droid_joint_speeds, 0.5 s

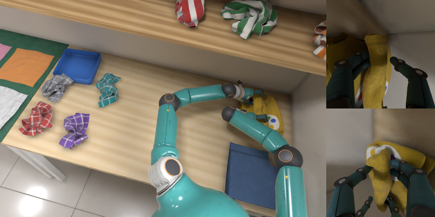R joints 140 9 -110 61 71 -99 -52, 638 22 861, 60 -61 -51, -31 41 -86, 42, tips 0 -30 146, 12 29 147, -12 28 147. L joints 101 61 -62 81 -99 30 -4, 764 99 871, 66 -57 -49, 28 -42 86, 41, tips 0 30 145, 12 -28 147, -12 -29 147. Torso joints 317. Base. Camera -132 136 1842, 46 28 -84, 59 -80 6

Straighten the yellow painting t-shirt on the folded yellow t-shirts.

[0.01, 0.00, 0.02, 0.00, 0.01, -0.01, -0.01, 0.59, 0.000, -0.009, 0.000, 0.000, 0.007, 0.000, 0.000, 0.009, 0.000, 0.01, 0.02, 0.00, 0.03, -0.02, 0.03, 0.01, 0.59, 0.000, 0.008, 0.000, 0.000, -0.008, 0.000, 0.000, -0.009, 0.000, 0.000, 0.000, 0.000, 0.000]
